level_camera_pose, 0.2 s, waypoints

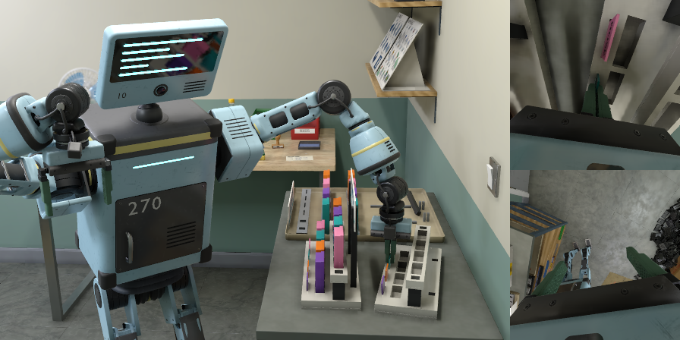R -371 423 1224, -1 100 0, -85 -1 -53, 110. L 371 784 1707, 0 100 1, 95 0 -30, 2. Base. Camera 833, -1 28 96, 100 3 0
R407606556499600500415499447110 L593696677500600501595500470002 B500500500

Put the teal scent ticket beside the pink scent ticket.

L593696677500600500595500470013
